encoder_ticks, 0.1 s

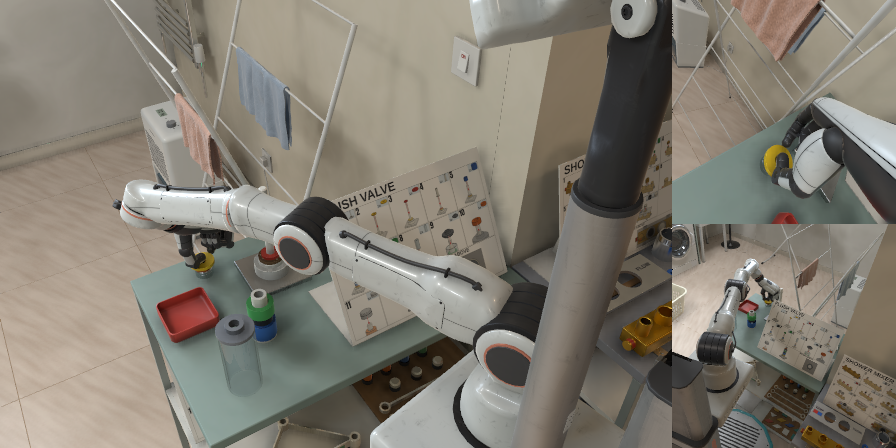R joints -16 79 29 -67 92 74, 842 80 37, -2 -4 -100, 27 -96 3, 4, tips 24 49 154, 25 83 157, 9 64 91, -14 61 81, -31 59 73. Torso joints 587. Base. Camera -233 575 1035, 60 -50 -62, -65 -76 -3
1864,2947,2380,1283,3095,2885,4,24,49,154,25,83,157,9,64,91,-14,61,81,-31,59,73,587,0,0,2048

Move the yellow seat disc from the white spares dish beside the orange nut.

1864,2946,2381,1283,3094,2886,0,24,51,153,25,81,156,9,63,93,-15,61,82,-30,58,75,587,0,0,2048
